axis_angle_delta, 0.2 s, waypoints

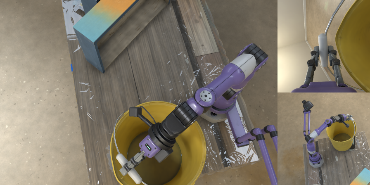R 385 199 364, 73 36 -58, -52 -26 -81, 20. Camera 367 263 1075, -7 -34 -94, -98 22 -1

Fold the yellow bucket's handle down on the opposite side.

position: 1.7 1.0 -2.5; rotation: -0.34 0.94 0.08 6.5; gripper: 1.8
